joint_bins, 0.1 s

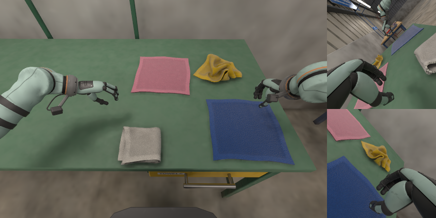R joints 55 89 -55 120 73 -65 77, 493 -329 926, 0 0 -100, 100 -1 0, 25, tips 13 20 104, 18 58 105, 3 58 105. L joints 36 56 -23 98 122 -66 -32, 508 188 911, 13 -35 -93, -30 88 -38, 27, tips 13 -20 104, 18 -59 105, 4 -59 105. Torso joints 227. Base. Head 0 45. Camera 144 -1 1342, 60 0 -80, 0 -100 0

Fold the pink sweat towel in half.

128 129 128 129 128 128 128 79 128 128 128 128 128 128 128 128 128 128 128 128 129 128 128 128 84 128 128 128 128 128 128 128 128 128 128 128 128 128 128 128
